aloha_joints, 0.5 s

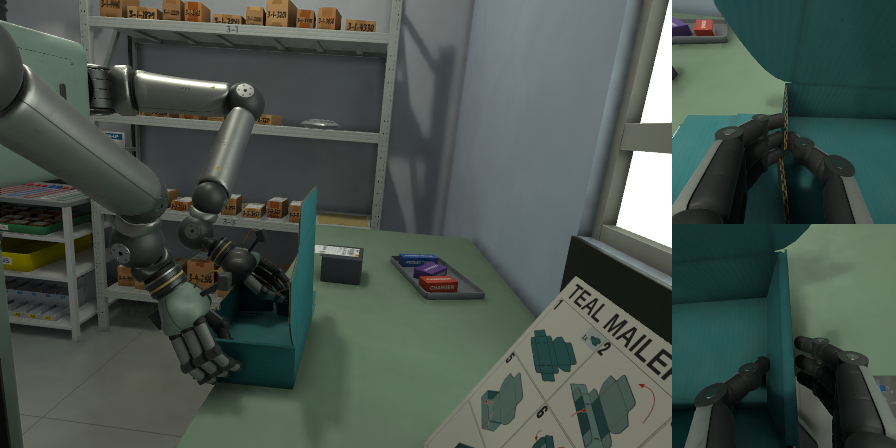R joints 92 30 -125 118 -48 -49 -105, 529 -122 834, 59 5 -81, 5 -100 -2, 27, tips 0 -25 144, 23 20 146, 0 20 146, -23 21 146. L joints 95 21 -144 116 -20 -73 -111, 566 126 848, 85 -3 -53, -3 -100 2, 0, tips 0 8 144, 23 -7 145, 0 -7 146, -23 -7 146. Torso joints 742. Base. Camera 737 -710 1218, -8 97 -23, 99 9 7
[1.652, 0.365, -2.509, 2.032, -0.349, -1.277, -1.945, 0.00, 0.000, 0.008, 0.144, 0.023, -0.007, 0.145, 0.000, -0.007, 0.146, -0.023, -0.007, 0.146, 1.602, 0.522, -2.185, 2.054, -0.841, -0.854, -1.829, 0.22, 0.000, -0.025, 0.144, 0.023, 0.020, 0.146, 0.000, 0.020, 0.146, -0.023, 0.021, 0.146, 0.742, 0.000, 0.000, 0.000]

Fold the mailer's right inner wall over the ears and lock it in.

[1.614, 0.360, -2.488, 2.008, -0.365, -1.308, -1.949, 0.00, 0.000, -0.012, 0.132, 0.023, 0.004, 0.141, 0.000, 0.005, 0.141, -0.023, 0.003, 0.141, 1.571, 0.324, -2.096, 1.933, -1.247, -0.745, -1.413, 0.20, 0.000, -0.022, 0.143, 0.023, 0.021, 0.146, 0.000, 0.020, 0.146, -0.023, 0.021, 0.146, 0.741, 0.000, 0.000, 0.000]
